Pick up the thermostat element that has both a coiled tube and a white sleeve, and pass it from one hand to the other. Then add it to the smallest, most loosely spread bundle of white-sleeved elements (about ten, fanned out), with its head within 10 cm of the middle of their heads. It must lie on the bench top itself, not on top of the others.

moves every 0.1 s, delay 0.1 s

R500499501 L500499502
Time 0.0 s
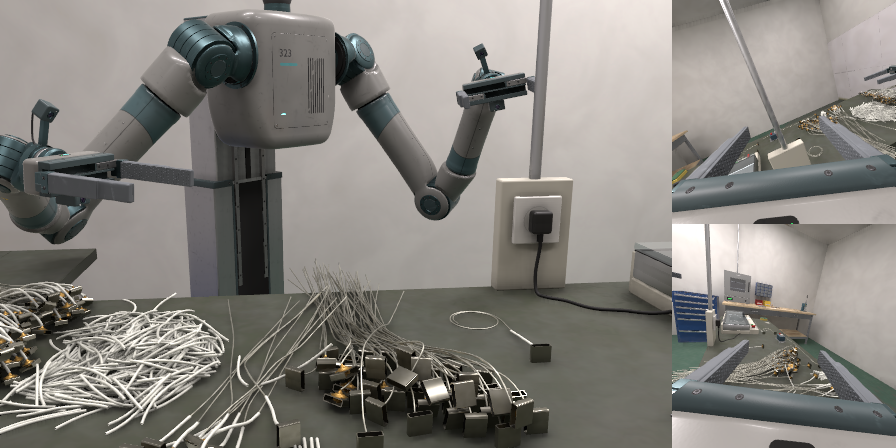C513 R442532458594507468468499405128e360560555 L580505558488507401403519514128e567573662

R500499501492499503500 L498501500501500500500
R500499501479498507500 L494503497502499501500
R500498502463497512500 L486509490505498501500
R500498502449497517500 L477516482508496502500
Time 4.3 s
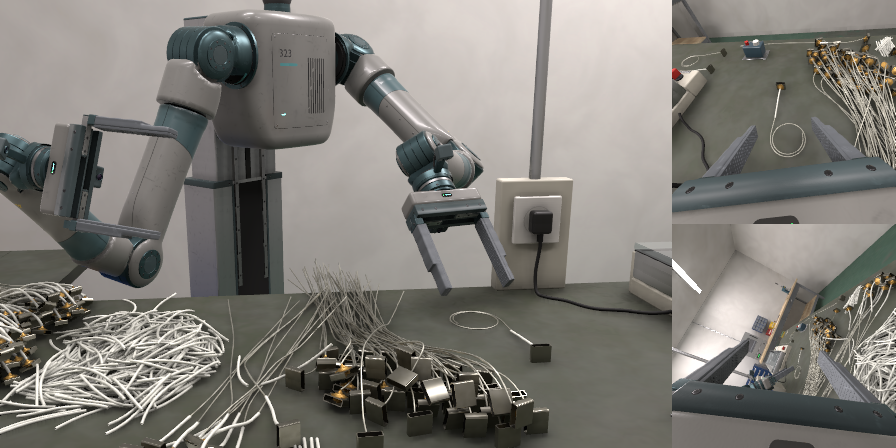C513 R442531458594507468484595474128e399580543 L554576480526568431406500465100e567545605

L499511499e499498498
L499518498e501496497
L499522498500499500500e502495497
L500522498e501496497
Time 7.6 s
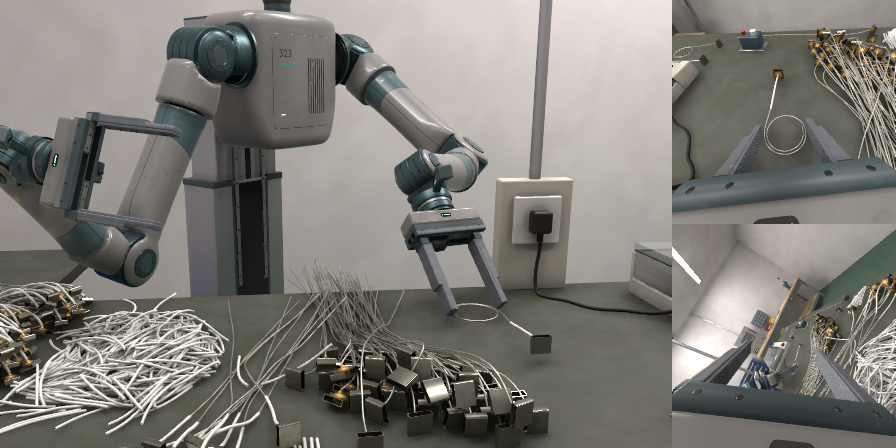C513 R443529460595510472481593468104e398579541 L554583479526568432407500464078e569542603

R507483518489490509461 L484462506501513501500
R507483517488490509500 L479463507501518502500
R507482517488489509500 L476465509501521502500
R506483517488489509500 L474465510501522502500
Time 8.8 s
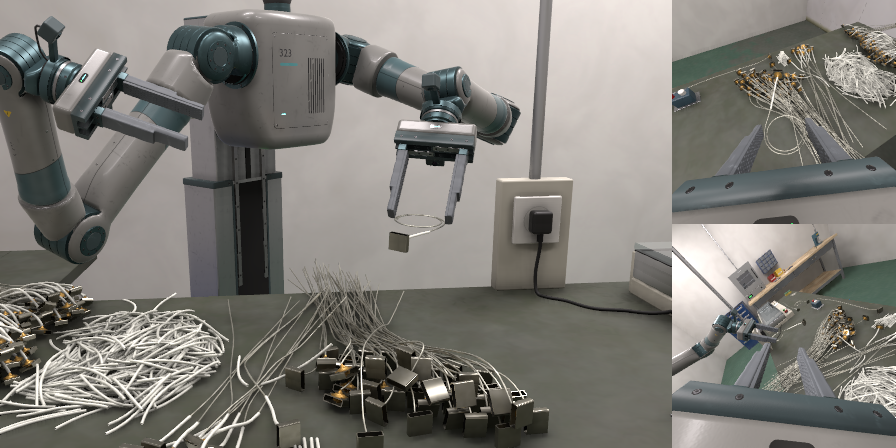C513 R450513476594534497474564427050e380562525 L530548487473571435406494533078e587518606

R506484516489490509500 L474466513501523503500
R506483516489490509500 L474465514501524503500
R505483517489490508500 L474464514501524502500
R504484517488490508500 L473464515501524502500
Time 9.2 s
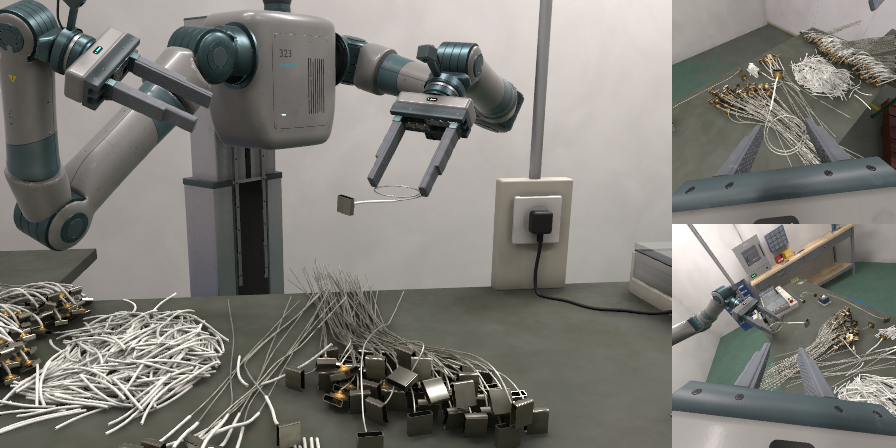C513 R452508481590544503477551417050e376554518 L522537491455571446418491557078e588511603

R504484516488490508500 L474465515501524502500
R505483515488490509500 L475465515501523502500
R505483516489490509500 L475465516501523503500
R505484516489489509500 L475465516501523502500
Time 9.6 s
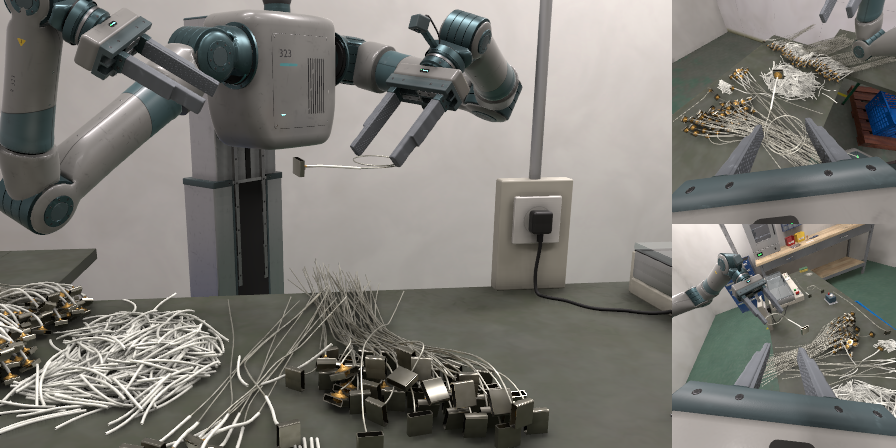C513 R453503486584554506483537409050e374544510 L513525496440570461437488577078e585505598

R505483516489489509500 L475465516501524502500
R505483516489489509500 L476465516501523502500
R504484515489491508500 L478467515501521502500
R503486513490492507500e502473483 L481472514501519502500
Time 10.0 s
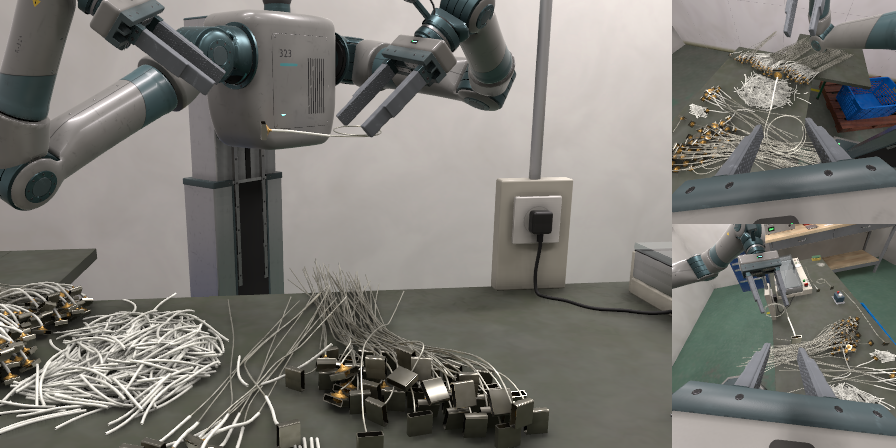C513 R455498491577564509491523403050e371532503 L505514501430569480460486591078e579498591

R502489510493494505500e505482486 L486478511501514501500
R502492507495496503500e507488489 L490485508501510501500
R501496505498498502500
R501497503499499501500
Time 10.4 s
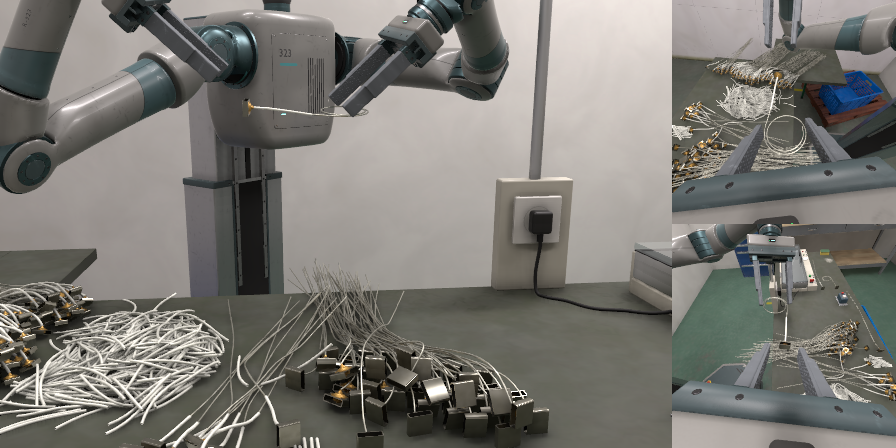C513 R456495493572569508497515401050e372525498 L501507504427568493475484596078e573492585

L499498502
R500499502
hold
hold
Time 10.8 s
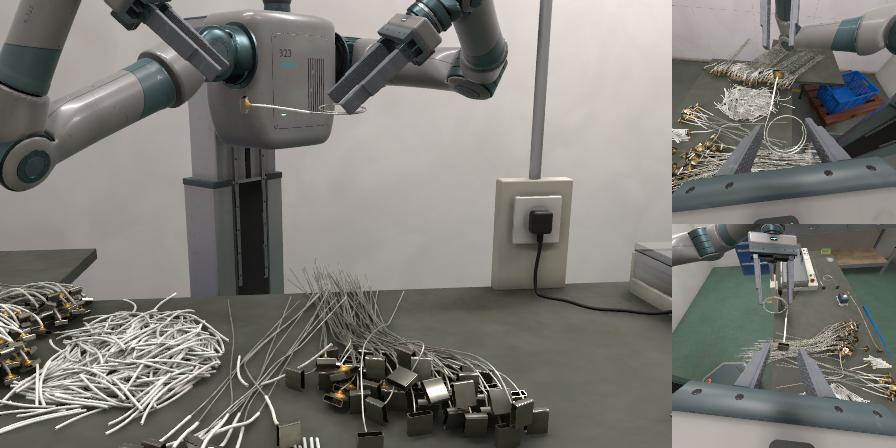C513 R456494494572569508497515401050e372524497 L500507504427568493477484596078e572492584

hold
R503501502
R506504502
R512509503
R517514503501500500500
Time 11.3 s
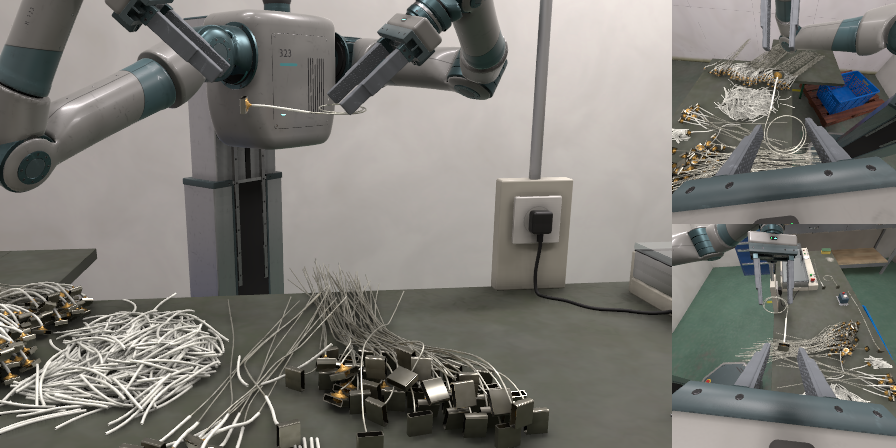C513 R457495494572569508497515401050e372524497 L500507504427568493476484596078e572492584

R520516504
R520516504
R517514504
R513510503
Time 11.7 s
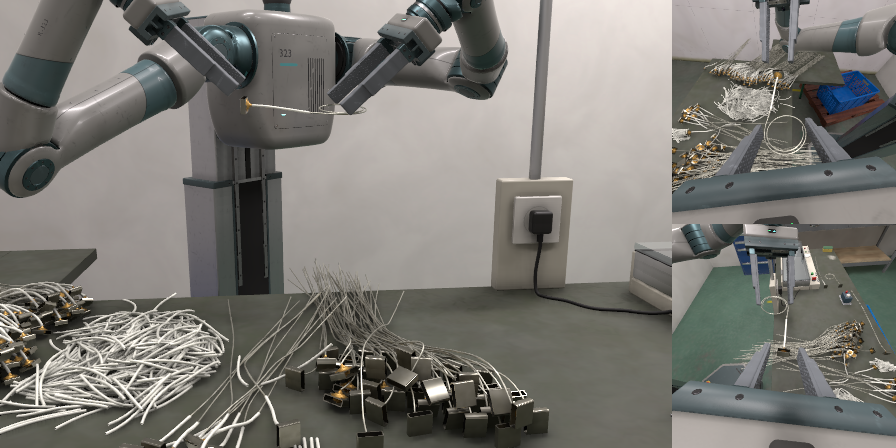C513 R463500494571569509497516401050e373526498 L500507504427568493476484596078e572492584

R508507503
R505504502
hold
hold
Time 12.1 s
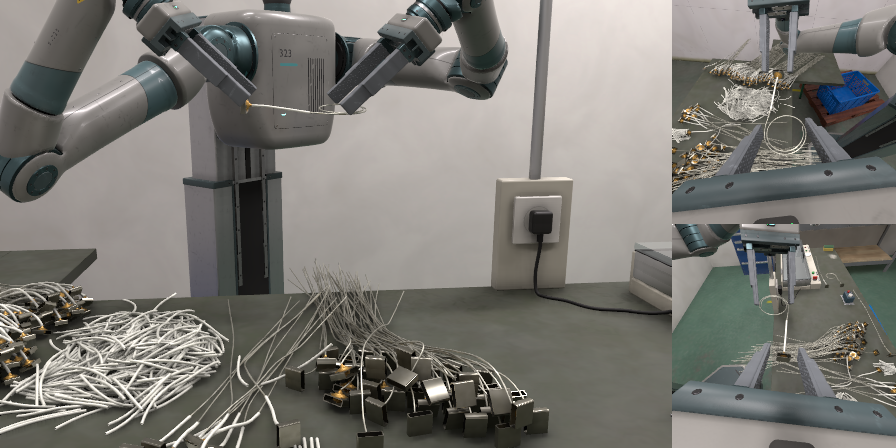C513 R467504495572569509497516401050e374528498 L500507504427568493476484596078e572492584

hold
R500499502500500500460
R500499502500500500460
R500499502500500500468
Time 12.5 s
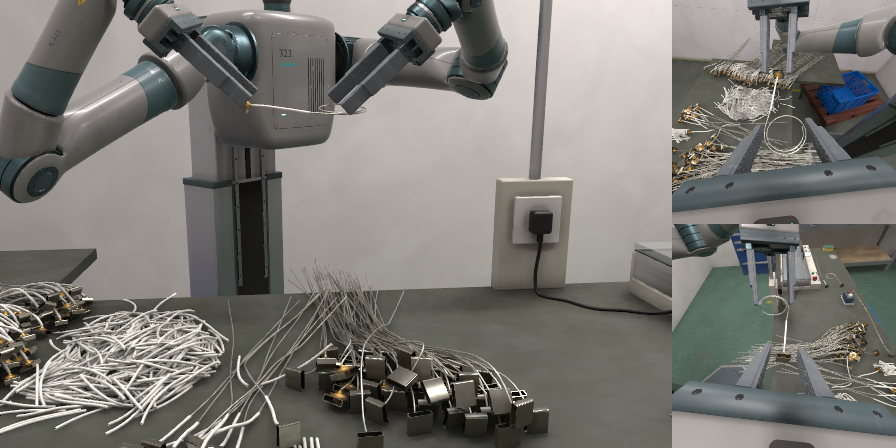C513 R467504495572569509497516401032e374528498 L500507504427568493476484596078e572492584

hold
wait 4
L500499502499500500537
hold
hold
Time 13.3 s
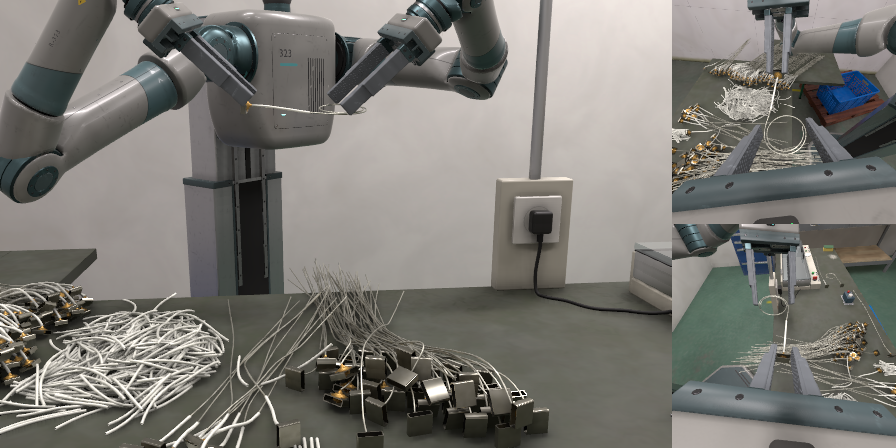C513 R467504495572569509497516401026e374528498 L500507504427568493477484596111e573492584

hold
L501497501
L502494502
R500498499500501500500 L506488502
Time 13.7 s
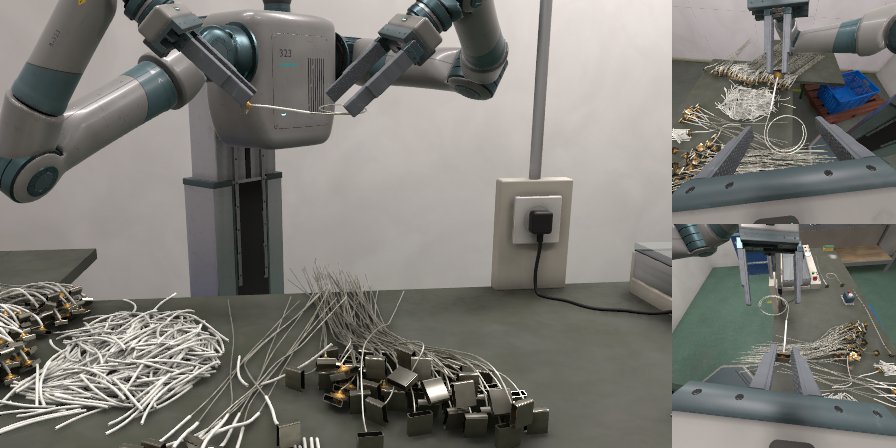C513 R467504495572569509497516401026e374528498 L501506504427568493477485596115e573492585

R500499496499503500500 L510482503
R500499488499507500500 L515473504
R500499478499511500500 L519465504
R500499467499516500500 L520461504
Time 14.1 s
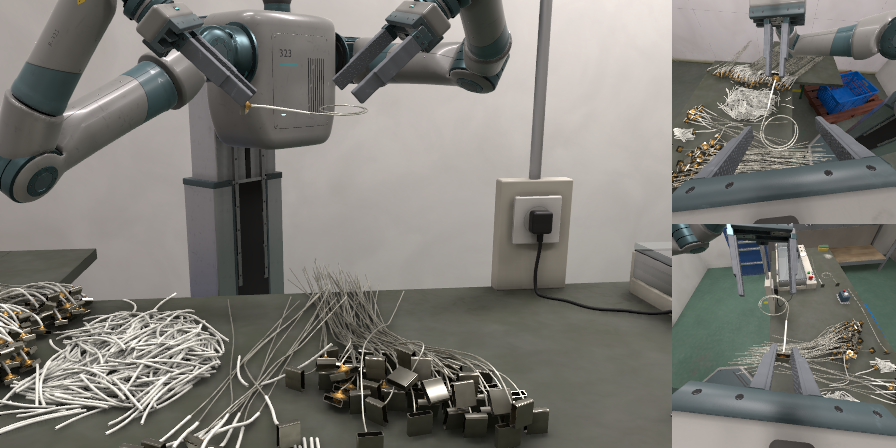C513 R467504492572569505493515401026e374528498 L504500504427568493476485596115e573489585

R500500459498520500500 L518463504
R500500455497523500500 L514470503
R499501453497524500500 L510478503
R498501453497524500500 L506486503
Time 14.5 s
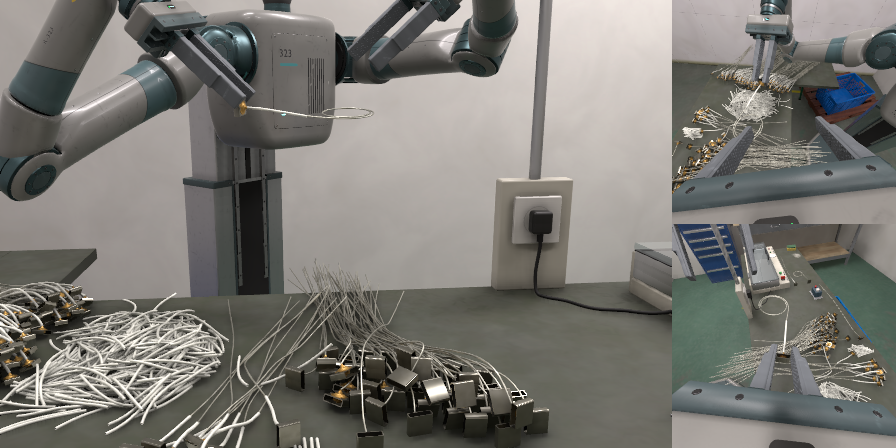C513 R467504478571569488471514405026e373527499 L510489505427568493476485596115e574480585

R497502453498524500500
R496503453497524500500
R496504454497524500500
R495505454497525501500
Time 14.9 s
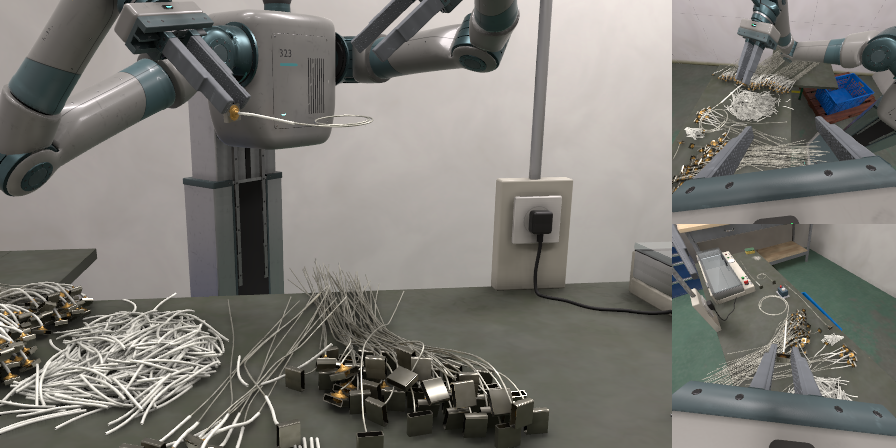C513 R466506462565569468446512417026e372526498 L511486505427568493477485596115e574478585

R494506456498525501500
R494507457498524501500
R493509459498524501500
R493510460497524501500
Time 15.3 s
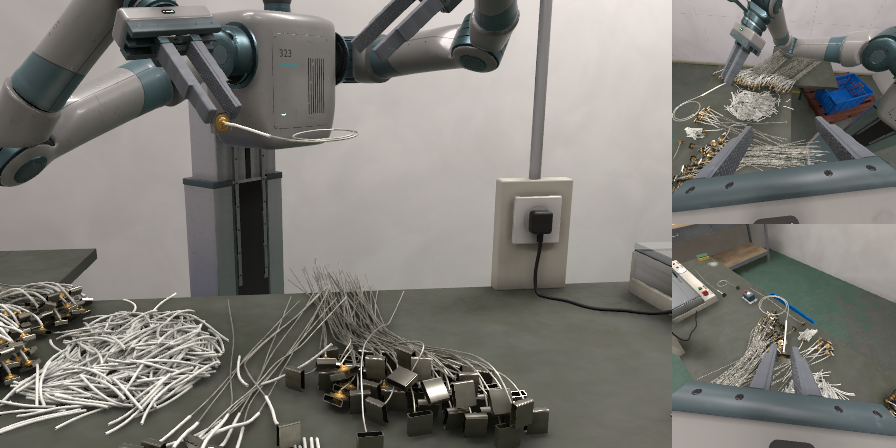C513 R464508446552569450425510435026e371521497 L511486505427568493477485596115e574478585

R492512461497525501500e500484493
R492513463498525501500e502481491
R491514464498524501500
R491516466498524502500
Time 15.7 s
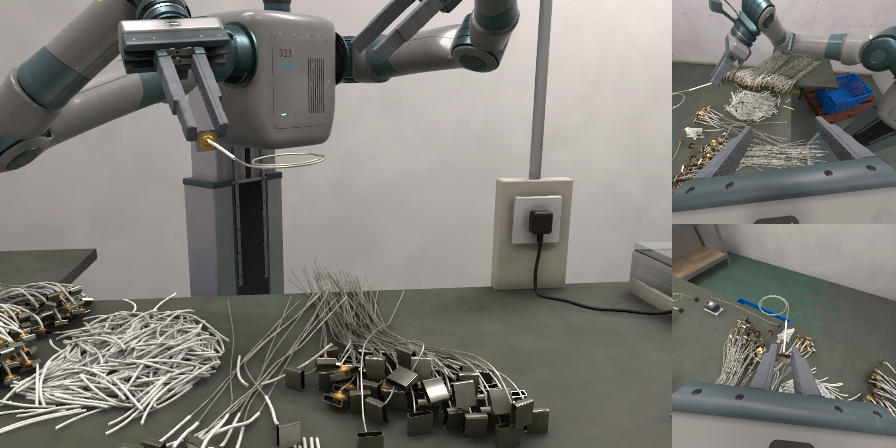C513 R462513433535569436409507458026e371516495 L511486505427568493477485596115e574478585

R491517468499524502500
R491518471499523502500e505463486
R490518474499521501500e510473487
R488519476499521501500e521501487
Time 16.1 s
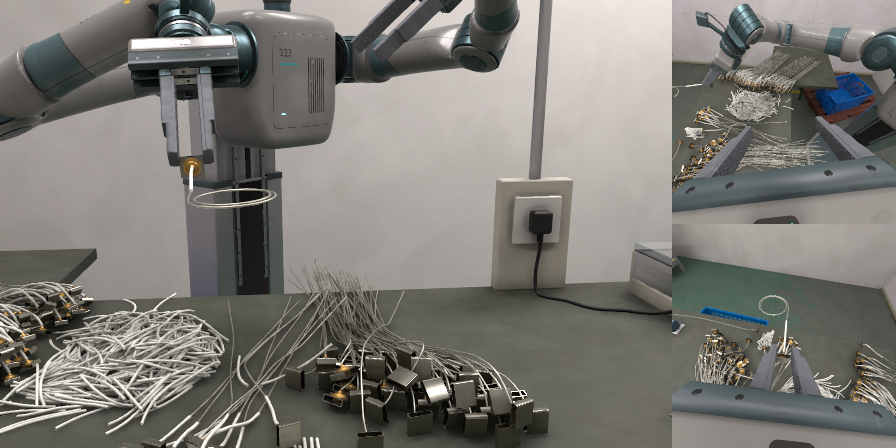C513 R459519421515569429401505484026e372504490 L511486505427568493477485596115e574478585

R488522476499522501500e531524487
R489525476499523502500
R490527477499523502500
R491528479499523502500
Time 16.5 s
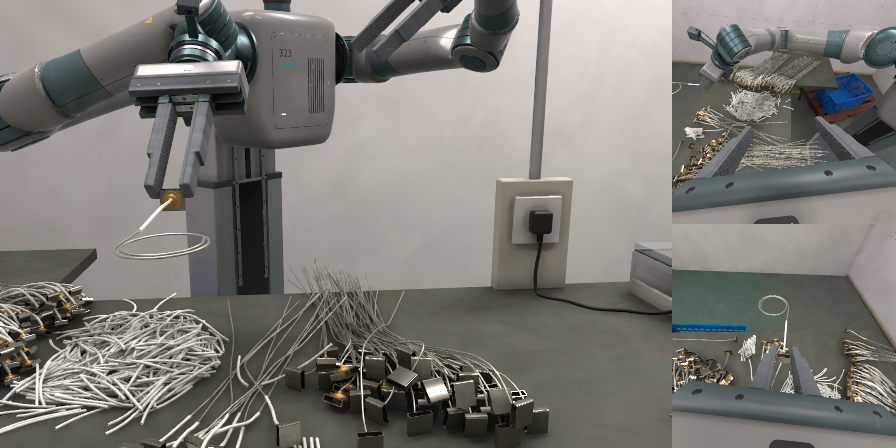C513 R455528413495569428401503510026e380508486 L511486505427568493477485596115e574478585

R491530481499524502500
R490532482500524502500
R490534483500524502500
R490536484500524501500
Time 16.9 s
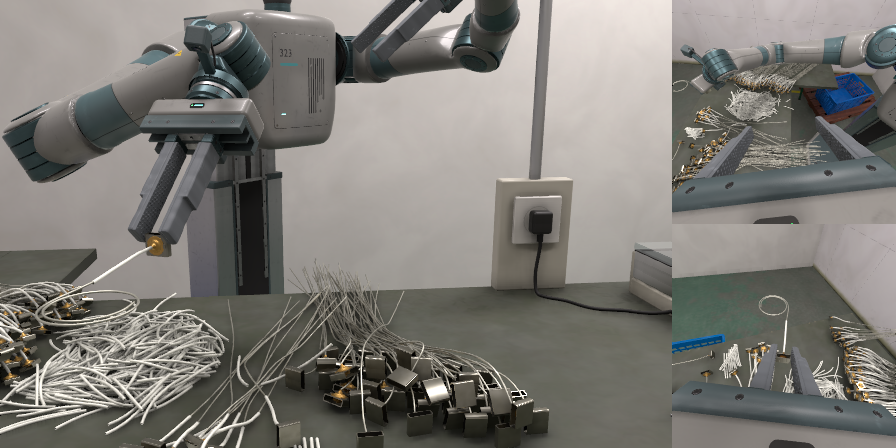C513 R452538405474569432407501537026e394518483 L511486505427568493476485596115e574478585

R490538486499524501500
R491539487499524501500
R491540489499523501500
R491542489500523501500
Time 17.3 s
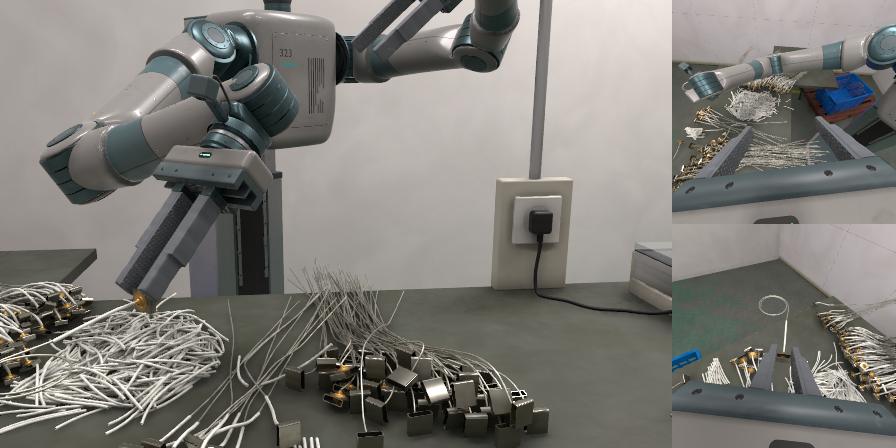C513 R449552400455568442421500561026e407526482 L511486505427568493476485596115e574478585

R491544490500523500500
R492545490500523500500
R493543492499521500500
R494538493499519500500
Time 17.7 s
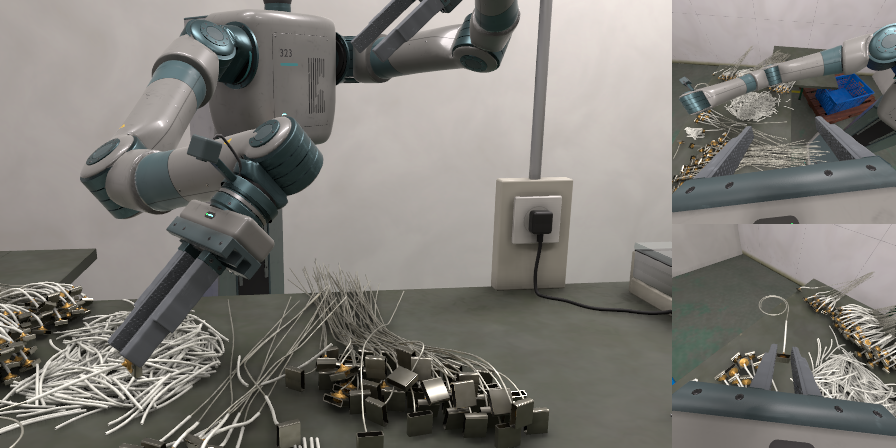C513 R446566395441568457441500581026e421531482 L511486505427568493476485596115e574478585

R495529496499514500500
R496519498499509500500
hold
R499503501 L499498502
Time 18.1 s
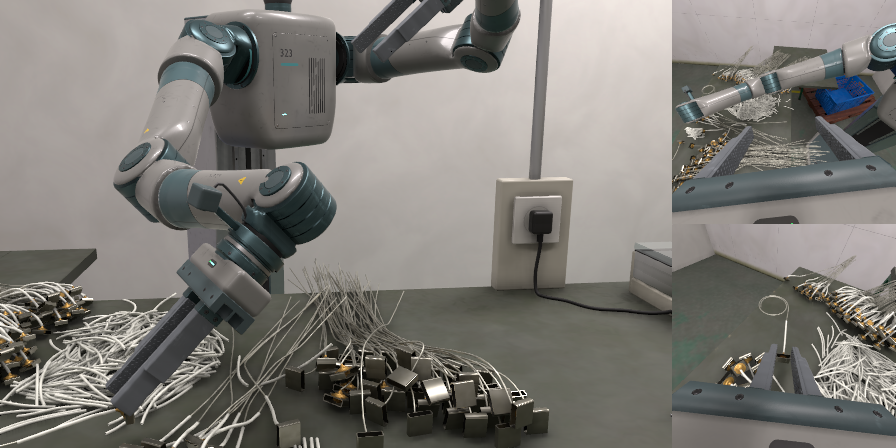C513 R444576394434567466454500589026e433533482 L511486505427568493477485596115e574478585

R500500501500501499500
hold
hold
R499499502500500500500
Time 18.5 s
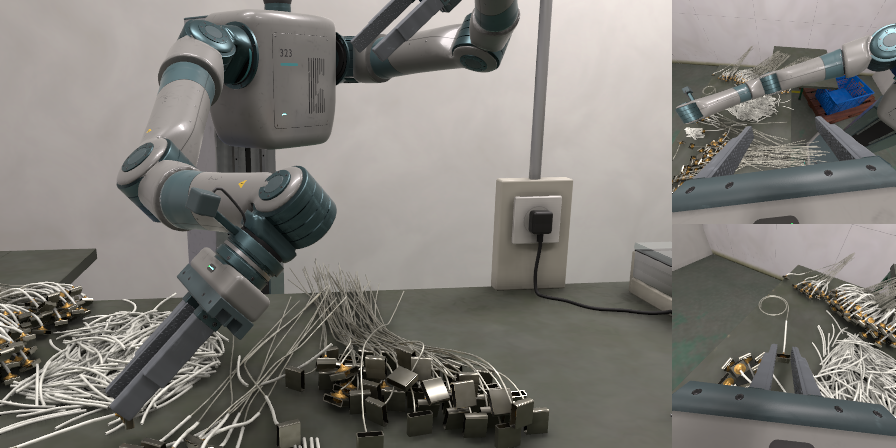C513 R445577393434568467455500589026e434533482 L511486505427568493477485596115e574477585

R499501502
R498505502
R499510502
R499515502
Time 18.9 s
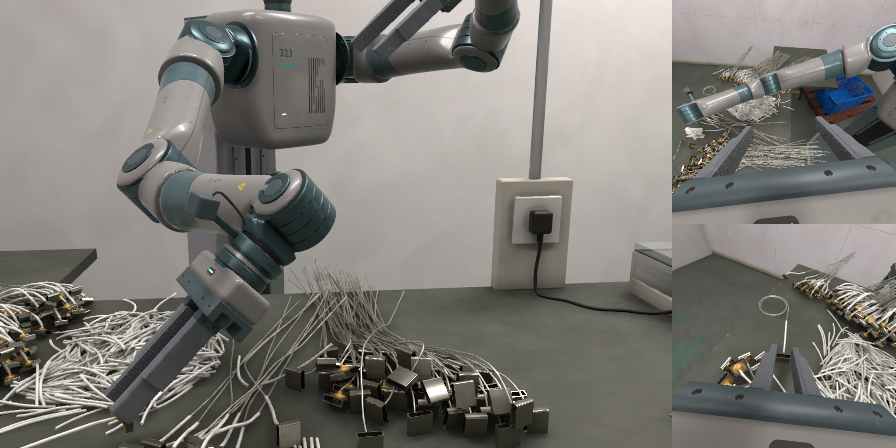C513 R444578393434568467455500589026e434533482 L511486505427568493477485596115e574477585

R500515502
R500512502
R500508502
R500505502
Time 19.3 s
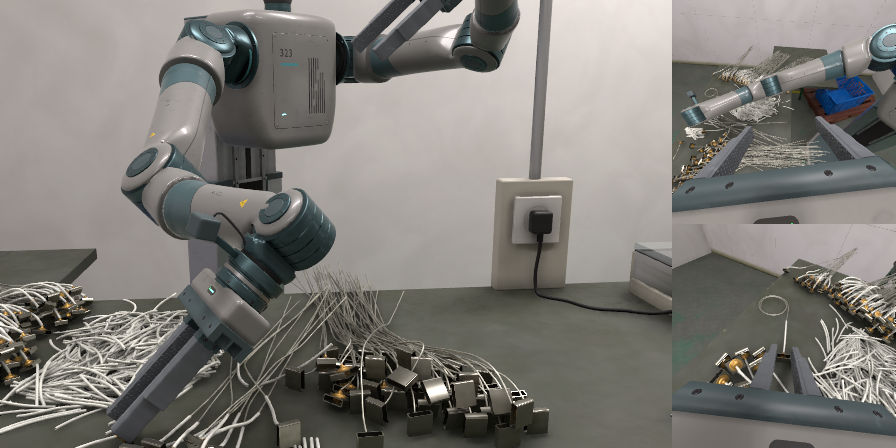C513 R444583393434568467455500589026e435534483 L511486505427568493477485596115e574477585

hold
hold
hold
R500501502500500499510
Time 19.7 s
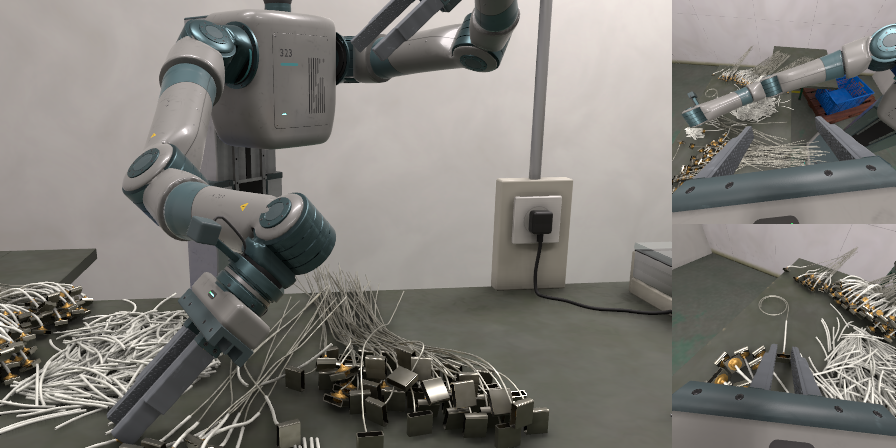C513 R444584394434568467455500589026e435535483 L511486505427568493477485596115e574477585

R500501502500500499508
hold
hold
L500499503500500500500
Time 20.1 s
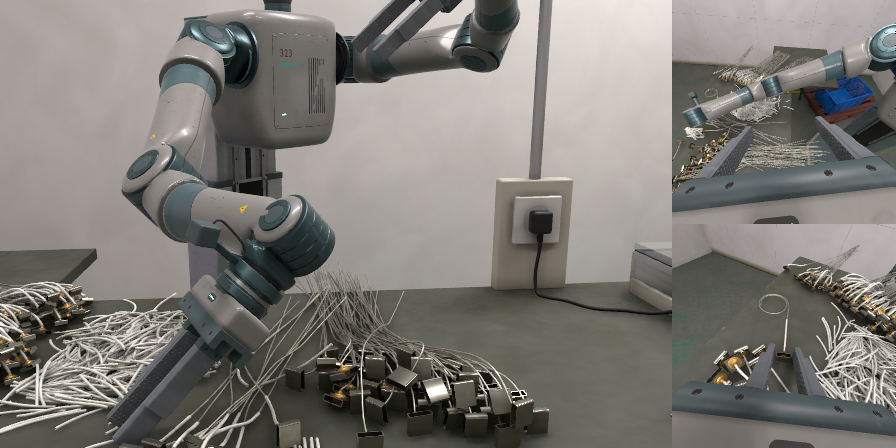C513 R444585393435568467455501589034e435535483 L511486505427568493477485596115e574477585

R500495502
R501492502
R502487503
R503482503
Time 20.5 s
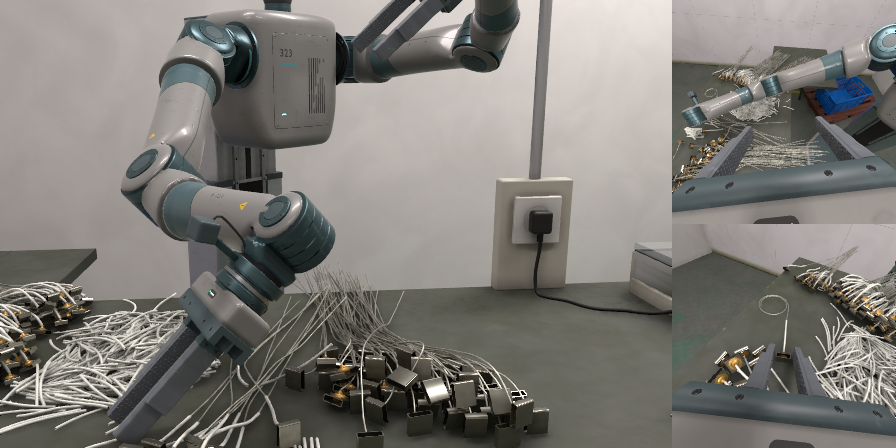C513 R444584394435568467455501589034e435535483 L511486505427568493477484596115e574478585

R504475504
R504470505500499500500
R504463507500497501500
R504457508500494502536
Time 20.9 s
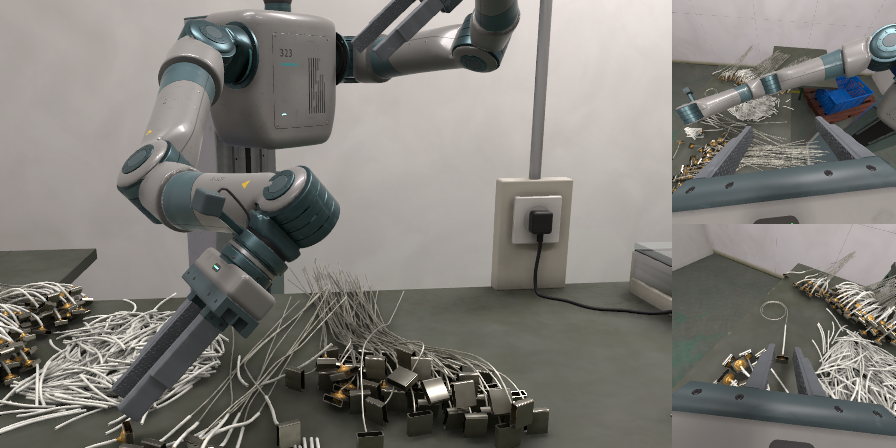C513 R446576395435568466454501589034e434533482 L511486505427568493477484596115e574478585

R505454512499490503500
R505456514499487503500
R504465513499488503500
R502475510499491502500
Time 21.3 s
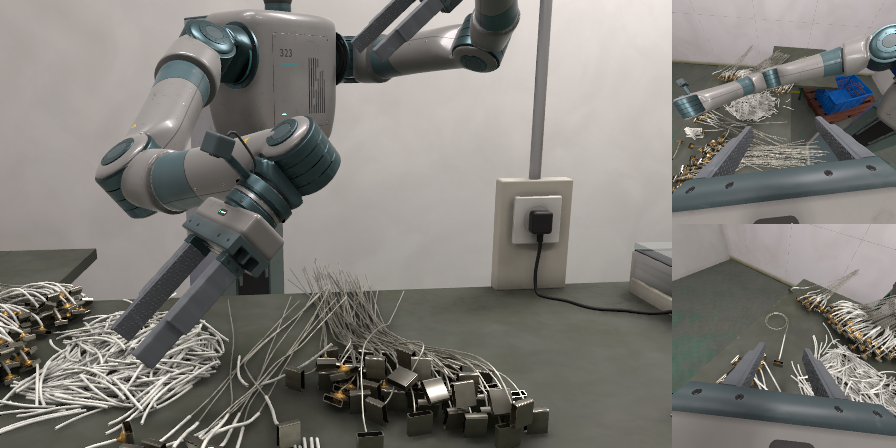C513 R448562398438566458444500583070e427531481 L511486505427568493477484596115e574478585

R501486507
R501493504 L500499501
hold
hold
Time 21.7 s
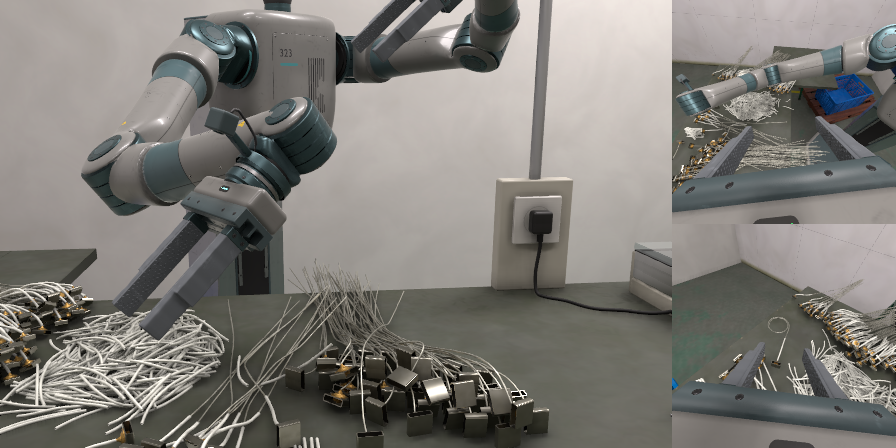C513 R448557400440565454439500579070e422530481 L511486505427568493477484596115e574478585

hold
hold
hold
hold
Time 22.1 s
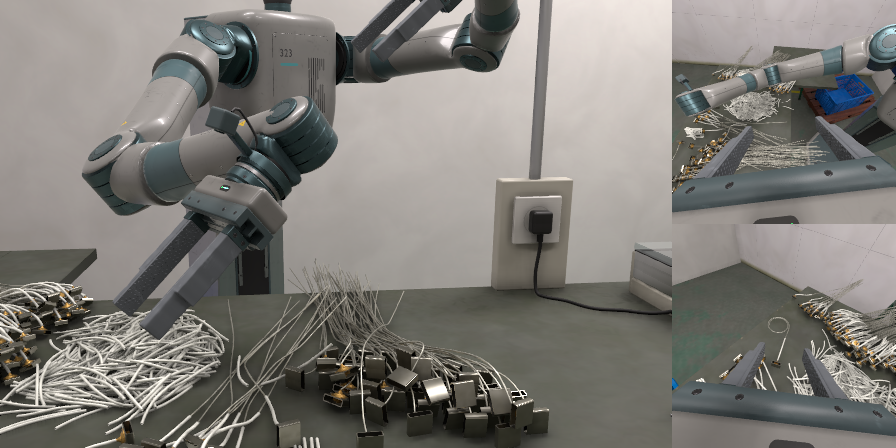C513 R448557400440565454439500580070e422530481 L511486505427568493477484596115e574477585

hold
hold
hold
hold
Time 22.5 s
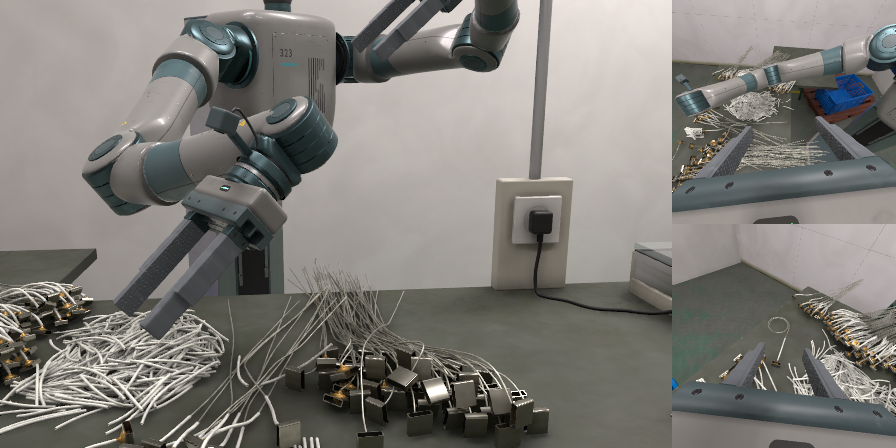C513 R448557400440565454439500580070e422530481 L511486505427568493477484596115e574477585

done
